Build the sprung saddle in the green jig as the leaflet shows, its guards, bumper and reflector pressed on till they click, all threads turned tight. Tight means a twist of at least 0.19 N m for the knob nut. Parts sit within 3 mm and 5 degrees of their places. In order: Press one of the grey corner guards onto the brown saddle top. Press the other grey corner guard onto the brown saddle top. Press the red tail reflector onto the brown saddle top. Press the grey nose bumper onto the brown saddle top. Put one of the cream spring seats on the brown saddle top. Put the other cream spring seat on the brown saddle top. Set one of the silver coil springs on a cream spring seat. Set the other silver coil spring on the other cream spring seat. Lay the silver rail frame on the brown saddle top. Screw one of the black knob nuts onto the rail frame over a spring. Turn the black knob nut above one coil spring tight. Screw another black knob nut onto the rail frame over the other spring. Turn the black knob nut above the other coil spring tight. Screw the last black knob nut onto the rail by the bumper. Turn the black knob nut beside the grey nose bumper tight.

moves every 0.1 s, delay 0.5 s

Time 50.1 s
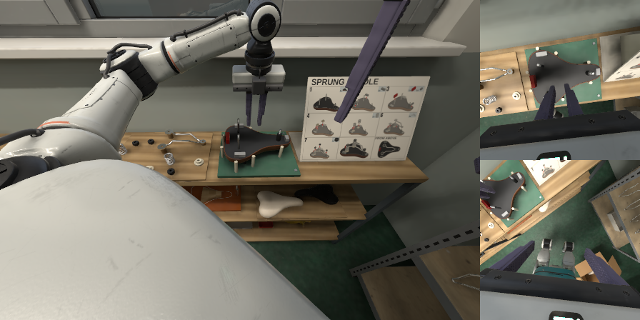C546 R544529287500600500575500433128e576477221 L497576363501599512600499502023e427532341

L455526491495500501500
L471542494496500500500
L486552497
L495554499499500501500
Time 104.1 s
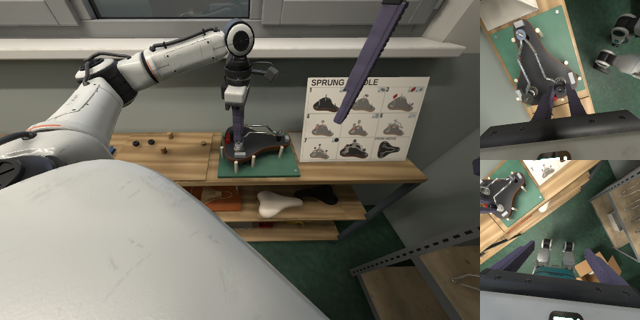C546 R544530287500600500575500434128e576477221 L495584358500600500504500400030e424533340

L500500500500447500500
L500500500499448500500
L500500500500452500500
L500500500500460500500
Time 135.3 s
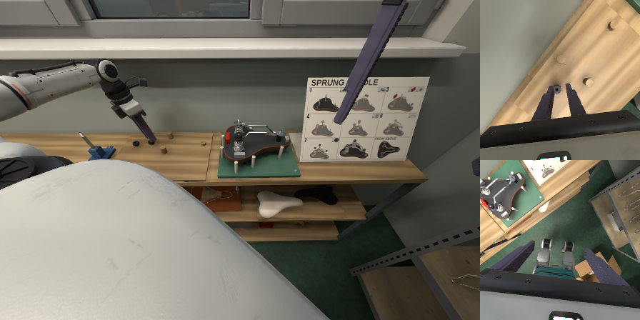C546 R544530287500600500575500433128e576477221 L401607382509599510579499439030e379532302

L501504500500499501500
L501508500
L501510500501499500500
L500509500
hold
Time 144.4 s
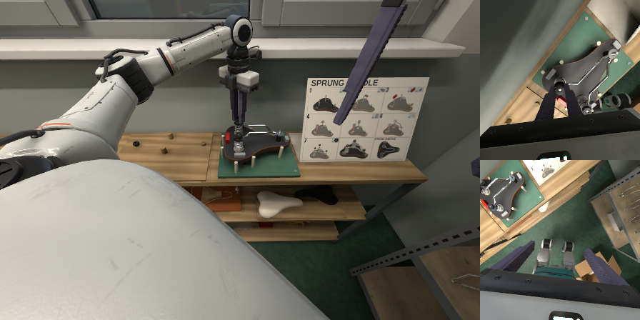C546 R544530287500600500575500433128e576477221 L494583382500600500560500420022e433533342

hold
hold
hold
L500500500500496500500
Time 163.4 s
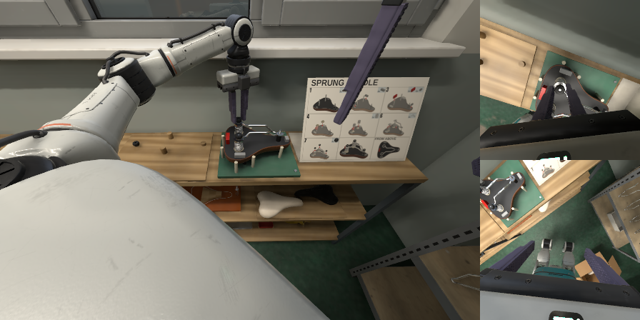C546 R544530287500600500575500433128e576477221 L495583382499600500574501567030e434533342

L500500500500498500500
hold
hold
L500500500500504500500
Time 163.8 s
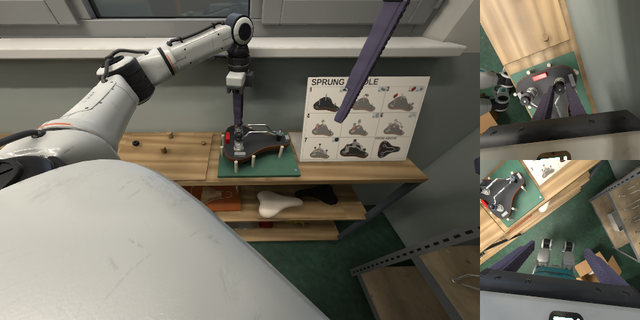C546 R544529287500600500575500433128e576477221 L494583382500600500509500600030e434533342

L500501500500525500500
L500501500500547500500e500497500
L500501500500557500500
L500501500499558500500
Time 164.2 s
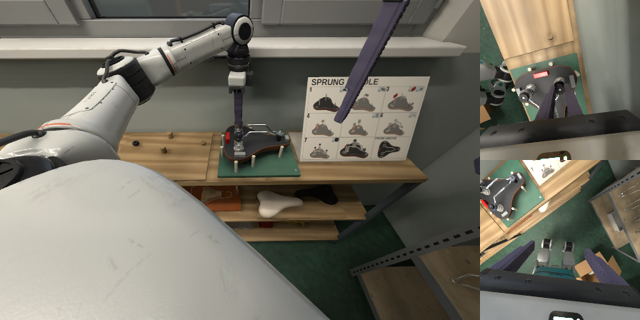C546 R544529287500600500575500433128e576477221 L494583382499600500509500600022e434533342

L500501500499558500500
L500501500499558500500
L500501500499558500500e500497500
L500501500499558500500
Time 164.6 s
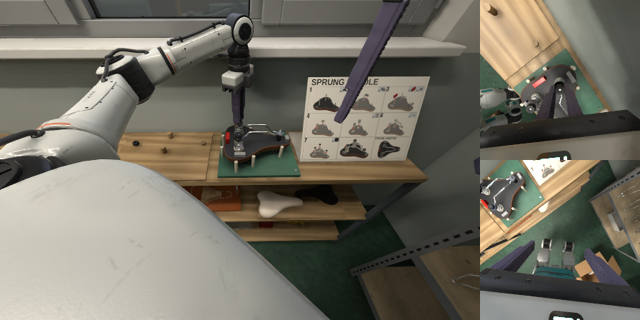C546 R544529287500600500575500433128e576477221 L494583382499600500563500578022e433532342

L500501500499558500500
L500501500499559500500
L500501500499559500500
L500501500499558500500e501498500
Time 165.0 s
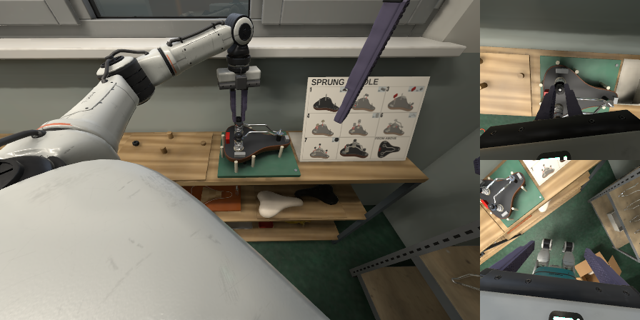C546 R544530287500600500575500433128e576478221 L495584382500600501599500488022e433533342

L500501500499558500500
L500501500499554500500
L500501500499533500500
L500500500499511501500
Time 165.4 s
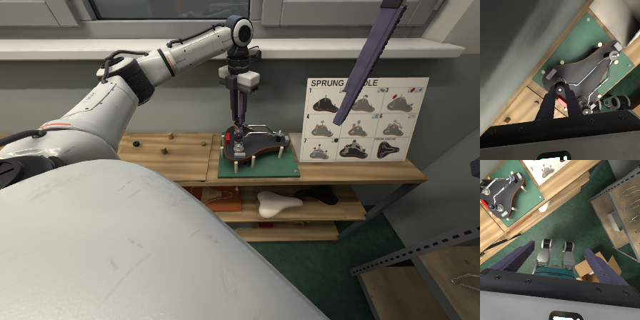C546 R544530287500600500575500433128e576477221 L495584382500600501561501421022e433534342

hold
hold
L500500500500500500510
L500500500499500500508
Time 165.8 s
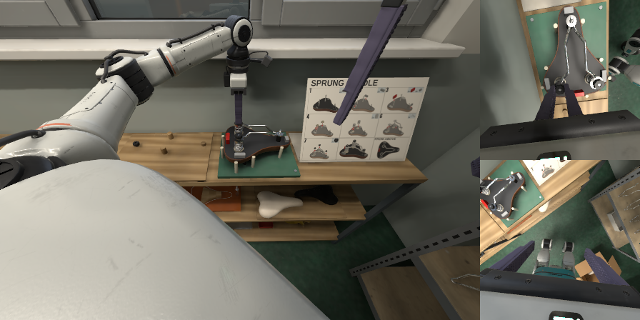C546 R544530287500600500575500433128e576477221 L495584382500600501493501400022e433533342

hold
hold
L500500500500500500500
hold
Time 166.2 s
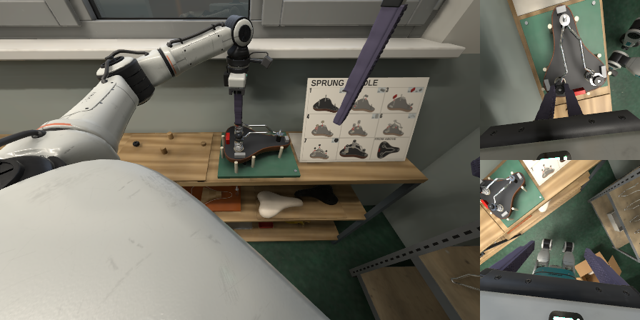C546 R544530287500600500575500433128e576477221 L495584382500600501492501400022e433533342

L500500500500496500500
L500500500500475500500
L500500500500453500500e499497499
L500500500500444500500
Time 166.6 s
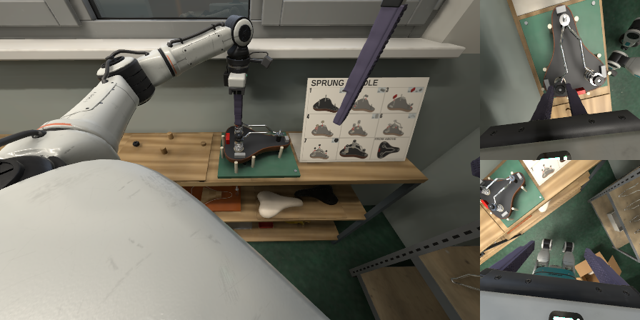C546 R544530287500600500575500433128e576477221 L495584382500600500492500400030e433533342

L499500500500442500500
L500500500500442501500
L500500500500442501500
L500500500500442500500e500499500
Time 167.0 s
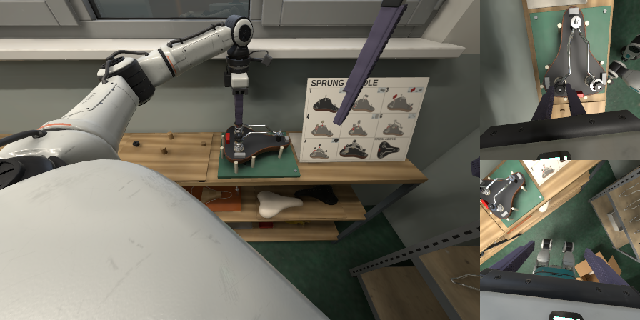C546 R544530287500600500575500433128e576477221 L495583382500600500529500404030e433532342

L500500500501441500500
L500500500501441500500
L500500499500442500500
L500500500500442500500e500499500
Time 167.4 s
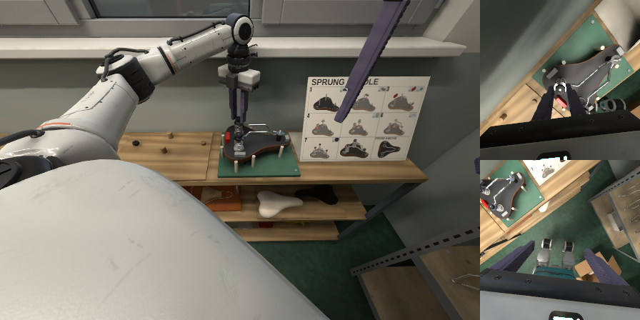C546 R544529287500600500575500433128e576477221 L495583382499600500593501463030e434533342

L500500500500442500500
L500500500501442500500
L500501500501446500470
L500500500500467500500e499498499
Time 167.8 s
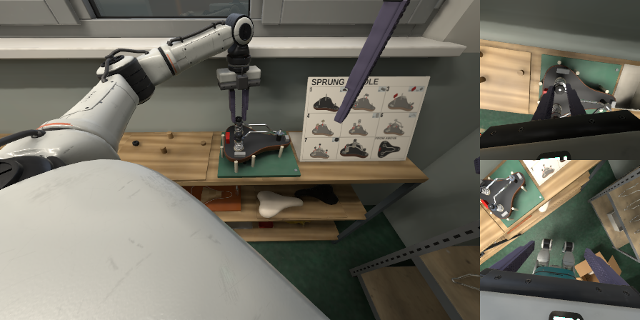C546 R544529287500600500575500434128e576477221 L494583382499600500581501559030e434533342

L500500500500489500500
hold
L500499500500504500500
L500499500500525500500
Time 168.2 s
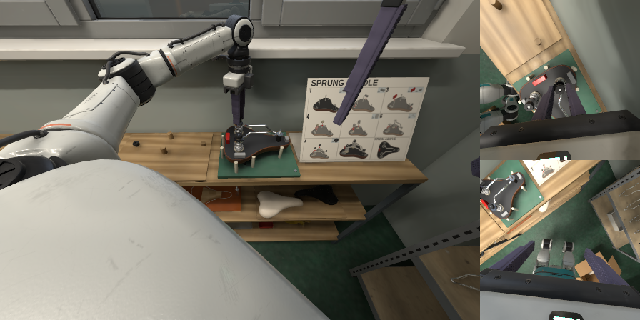C546 R544530287500600500575500433128e576477221 L495584382499600500518500598030e434534342

L500499500500548499500
L500499500500557499500
L500499500499558500500
L500499500499558500500e501497499
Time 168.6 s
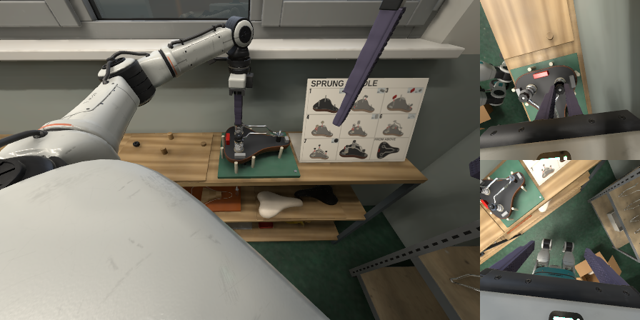C546 R544531287500600500575500433128e576477221 L494584382499600500510500599022e434534342

L500499500499558500500
L500499500499558500500
L500499500499558500500
L500499500499558500500e500497499
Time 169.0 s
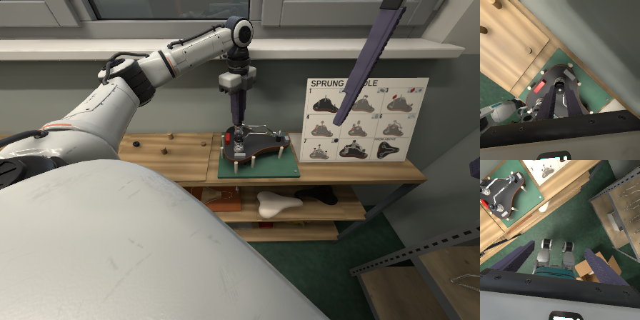C546 R544531287500600500575500433128e576477221 L494584382499600500579500561022e434534342

L500500500499558500500
L500500500499558500500
L500500500499558500500
L500500499499558500500e500498500
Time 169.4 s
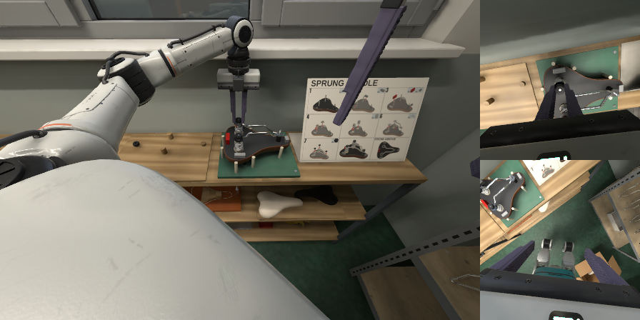C546 R544530287500600500575500433128e576477221 L495584382499600500597501477022e433534342

L500500499499554500510
L500500500499534500508
hold
hold
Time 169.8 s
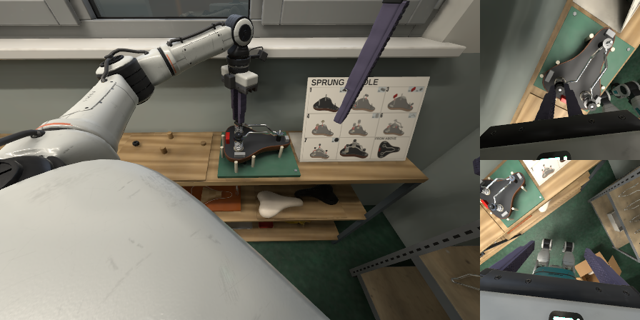C546 R544530287500600500575500434128e576477221 L495583382500600501533501405022e433533342

L500500499499496500500
L500500499500475500500
L500500500500453500500
L500500500500444500500e501498500
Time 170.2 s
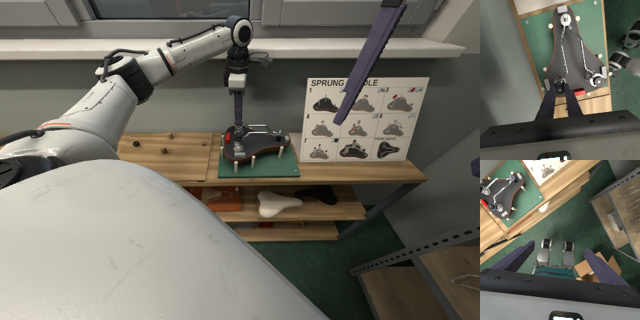C546 R544530287500600500575500433128e576477221 L494584382500600501492501400032e433533342

L500500500500442500500
L500499500500441500500
L500499500500442500500
L500500500500442501500e501500500
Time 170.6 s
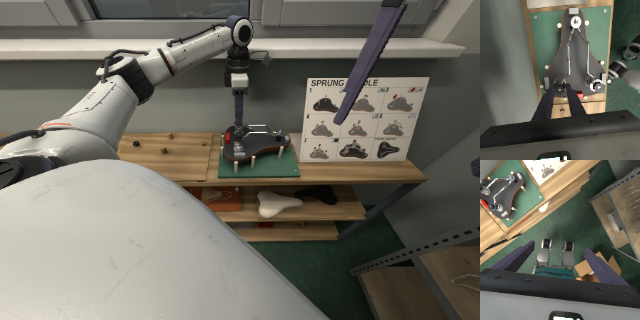C546 R544530287500600500575500433128e576477221 L495584382500600500529500404030e433533342

L500500500500442500500
L500500500500442500500
L499501500500442500500e500500500
L500500500501442500500
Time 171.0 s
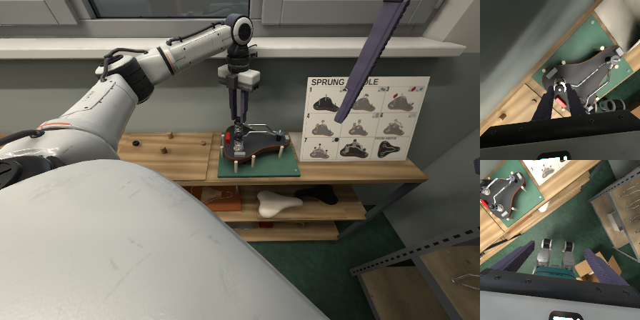C546 R544529287500600500575500433128e576477221 L495583382500600500593500463030e433533342

L500499500501442500500
L500500500500442500500e500499499
L500500500500446500500
L500500500500466500500
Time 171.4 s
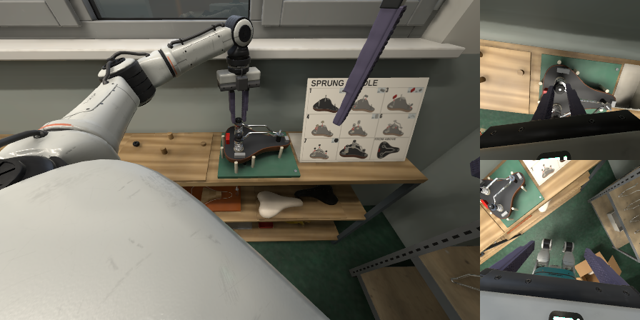C546 R544530287500600500575500433128e576477221 L495584382500600500587501549030e434534342

hold
hold
hold
L500500500500500500470
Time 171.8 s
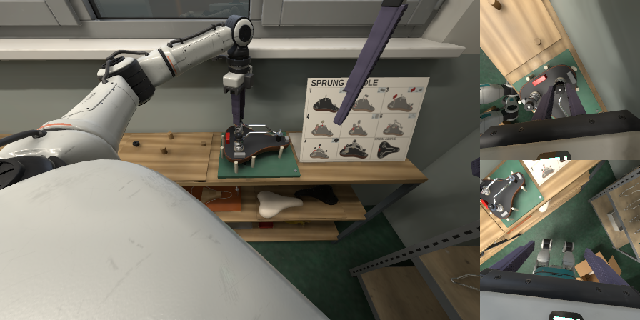C546 R544530287500600500575500433128e576477221 L494583382499600500512500599030e433533342

hold
hold
hold
hold
hold
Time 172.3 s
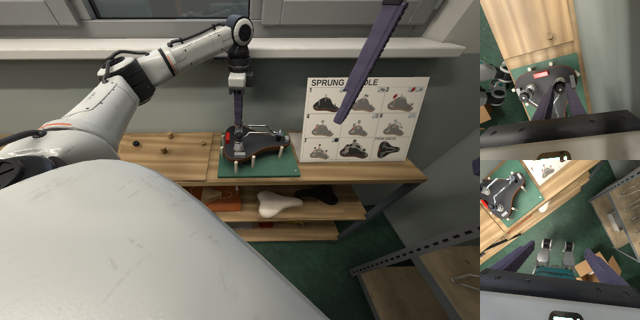C546 R544530287500600500575500433128e576477221 L495583382500600500508500600030e434533342

L500500500500511500500
L500500500500531500500
L500500500500544500500
L500500500500548500500e500498500
L500500500500548500500
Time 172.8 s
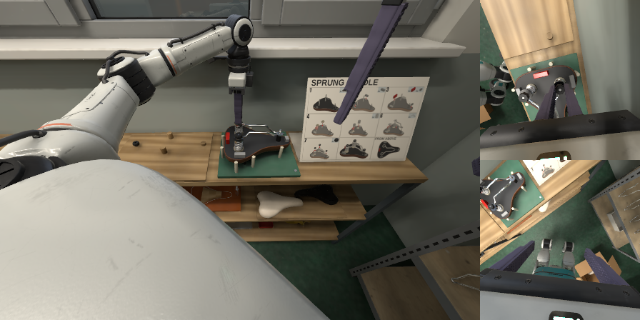C546 R544530287500600500575500433128e576477221 L495583382500600500508500600022e434533342

L500500500499548500500
L500500500499548500500
L500500500499548500500e499498499
L500500500499549500500
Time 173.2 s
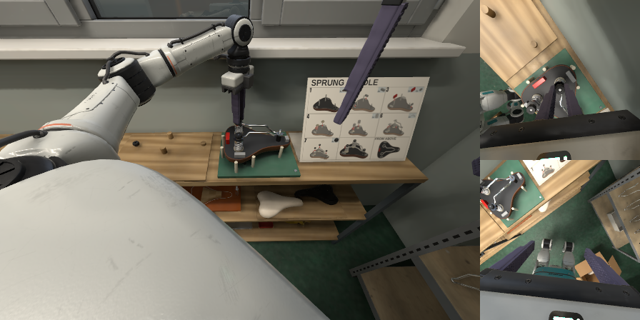C546 R544530287500600500575500434128e576477221 L495584382499600500569500572022e434534342

L500500500499549500500
L500500500499537500500
L500500500499517500500
hold
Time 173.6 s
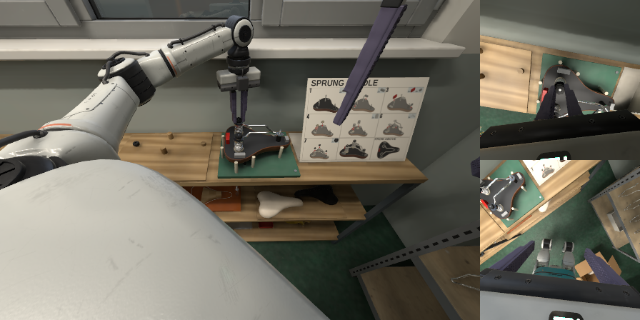C546 R544530287500600500575500433128e576477221 L495584382499600500599500515022e433533342

hold
L500500500500523500500
L500500500499547500500e500497499
L500500500499555500500
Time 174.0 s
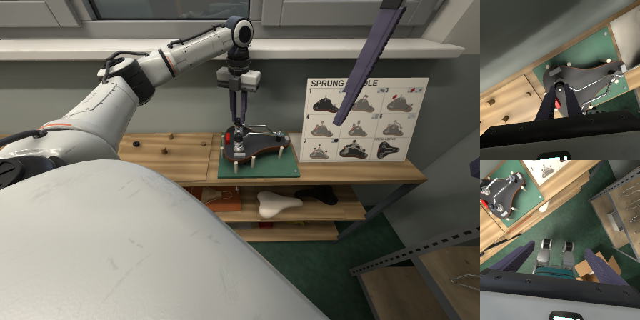C546 R544530287500600500575500433128e576477221 L494584382499600500593501463022e433534342

L500500500499555500500
L500500500499555500500
L500500500499552500510
L500499499499532500508
